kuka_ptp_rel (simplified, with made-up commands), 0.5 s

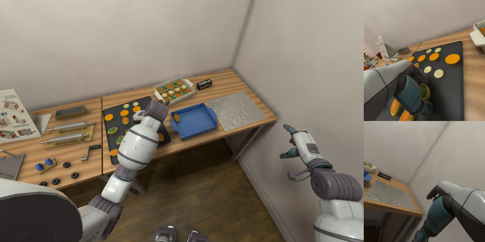R joints -15 27 19 129 26 -35 7, 516 -413 935, 56 -1 -83, 83 -2 56, 86, tips 21 -14 152, 22 130 153, 9 54 93. L joints 18 12 -13 111 -27 -110 77, 563 295 825, 0 2 -100, -26 -96 -2, 53, tips 22 -21 154, 34 -95 155, 9 -95 155. Torso joints 548. Base. Head 9 53. Camera 128 11 1519, 59 9 -80, 15 -99 0

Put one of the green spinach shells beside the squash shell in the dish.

R: GRIP(85.8)
L: GRIP(34.5)
L: SET_thumb({thumb_x -0.2, thumb_y -4.5, thumb_z -0.8})
L: SET_index({index_x -0.9, index_y 3.6, index_z 0.2})
L: SET_middle({middle_x 0.0, middle_y 3.8, middle_z -0.7})
